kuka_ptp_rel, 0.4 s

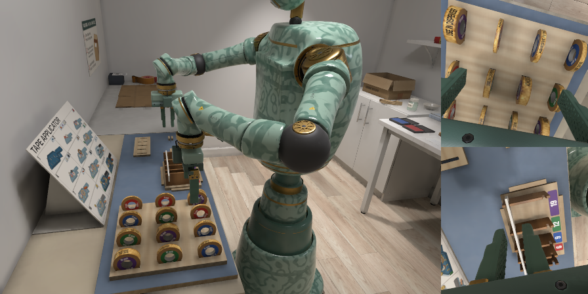R joints 74 30 -74 102 116 -123 18, 453 -120 197, 0 0 -100, -100 -5 1, 20. L joints 65 60 -70 118 110 -112 96, 399 276 170, 0 0 -100, -6 100 0, 110. Torso joints 381. Base. Camera 448 947 602, -17 -89 -43, -99 17 4

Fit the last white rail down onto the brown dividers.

R: PTP_REL {A1 -4.98, A2 4.09, A3 1.86, A4 3.54, A5 -3.83, A6 1.11, A7 -2.17}
R: GRIP(31.9)
L: PTP_REL {A1 -0.06, A2 -0.11, A3 -0.07, A4 -0.01, A5 -0.13, A6 0.01, A7 0.09}
SET_torso({t1 0.8})
